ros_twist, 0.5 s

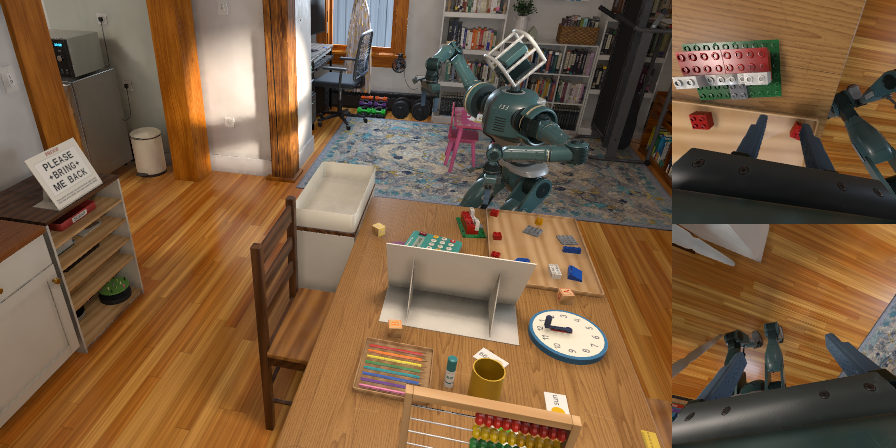R 321 -266 1054, 0 0 -100, 0 -100 0, 110. L 371 363 840, -1 -1 -100, -61 -79 1, 46. Base. Camera 1613 1900 1768, -30 -82 -49, -94 34 1

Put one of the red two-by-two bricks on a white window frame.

right_twist: {linear: {x: 0.000, y: 0.000, z: 0.000}, angular: {x: 0.00, y: 0.00, z: 0.00}}
right_gripper: {position: 0.110}
left_twist: {linear: {x: -0.114, y: -0.018, z: -0.001}, angular: {x: 0.02, y: -0.03, z: -0.42}}
left_gripper: {position: 0.046}
cmd_vel: {linear: {x: 0.000, y: 0.000}, angular: {z: 0.000}}
